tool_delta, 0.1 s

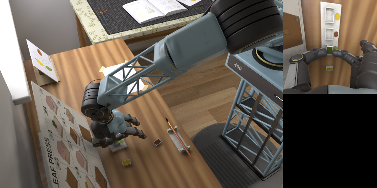R -89 880 627, 13 97 19, 91 -20 38, 11, tips 0 -19 159, 30 100 174, 0 15 160, -30 100 174. Camera 910, 1 71 70, 100 -1 0

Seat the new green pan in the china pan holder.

R500499503500500500489t500503499i500500500m500494497r500500500
